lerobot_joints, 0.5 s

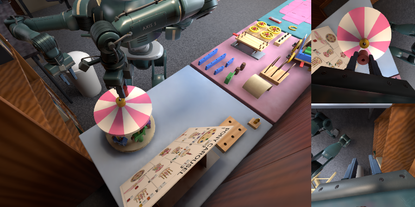R joints 93 75 -82 133 -81 97 1, 317 -279 181, -1 1 -100, 84 -54 -1, 35. L joints 130 13 -115 79 130 -86 147, 474 44 313, 0 0 -100, -100 -2 0, 31. Torso joints 324. Base. Camera 813 203 750, -55 -7 -83, -8 100 -3
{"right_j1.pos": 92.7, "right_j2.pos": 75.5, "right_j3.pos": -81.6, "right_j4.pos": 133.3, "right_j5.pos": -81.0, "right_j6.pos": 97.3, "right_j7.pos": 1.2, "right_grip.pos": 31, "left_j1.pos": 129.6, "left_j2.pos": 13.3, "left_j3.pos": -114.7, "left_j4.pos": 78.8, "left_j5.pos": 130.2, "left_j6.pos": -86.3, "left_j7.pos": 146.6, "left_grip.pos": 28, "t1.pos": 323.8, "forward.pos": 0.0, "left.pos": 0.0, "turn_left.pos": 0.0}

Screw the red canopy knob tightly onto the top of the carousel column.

{"right_j1.pos": 92.7, "right_j2.pos": 75.5, "right_j3.pos": -81.5, "right_j4.pos": 133.3, "right_j5.pos": -81.0, "right_j6.pos": 97.3, "right_j7.pos": 1.2, "right_grip.pos": 31, "left_j1.pos": 129.0, "left_j2.pos": 13.4, "left_j3.pos": -114.9, "left_j4.pos": 79.6, "left_j5.pos": 129.6, "left_j6.pos": -85.3, "left_j7.pos": 147.0, "left_grip.pos": 0, "t1.pos": 323.8, "forward.pos": -0.2, "left.pos": 0.0, "turn_left.pos": 0.0}
